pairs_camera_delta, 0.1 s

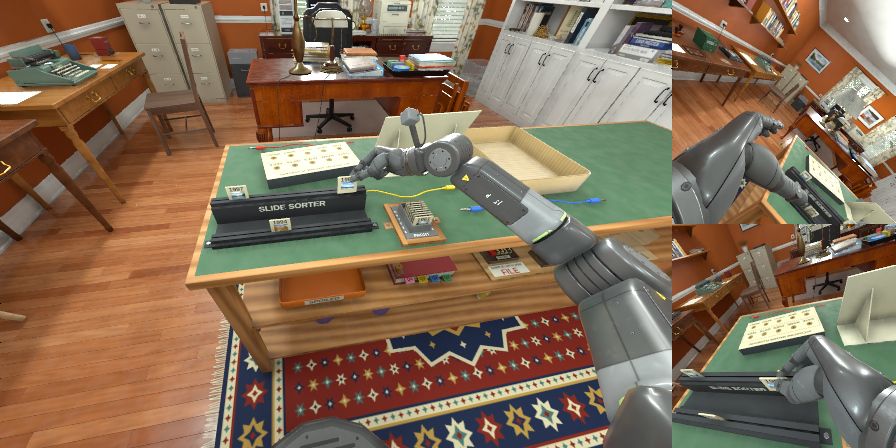R 46 -119 611, -80 46 39, -2 -67 74, 0, tips 15 39 124, 17 52 125, 6 44 64, -10 41 57, -22 40 52. L -417 7 185, 53 -42 73, 84 40 -38, 96, tips 15 12 123, 21 -106 124, 4 -106 125, -13 -107 122, -28 -104 102. Base. Head -10 37. Camera 482, 2 -71 -70

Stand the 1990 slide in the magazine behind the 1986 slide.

R: position x=+54 y=+3 z=+7 rotation rx=+0.0 ry=-0.1 rz=-0.1 thumb thumb_x=+1 thumb_y=+8 thumb_z=-3 index index_x=+1 index_y=-9 index_z=-3 middle middle_x=+0 middle_y=+1 middle_z=-1 ring ring_x=-1 ring_y=+1 ring_z=-1 little little_x=+0 little_y=+0 little_z=+0 | L: position x=+0 y=+0 z=+0 rotation rx=+0.0 ry=+0.0 rz=-0.1
